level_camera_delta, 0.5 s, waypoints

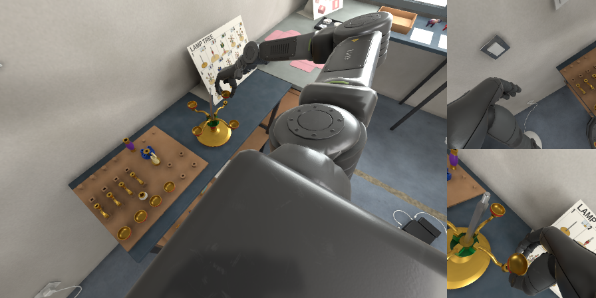R 10 534 637, -1 100 -1, -89 -1 46, 34, tips 16 21 124, 24 70 125, 6 71 126, -10 43 56, -22 42 51. L -510 160 -8, 21 97 -15, 79 -26 -56, 96, tips 15 12 123, 21 -106 124, 4 -106 125, -13 -107 122, -28 -104 102. Base. Head -55 57. Camera 701, 0 84 54, 100 0 0

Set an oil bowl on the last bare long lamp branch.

R497509500501500499485t502521495i498489497m500490497r500500500l500500500 L500500500 B500500500
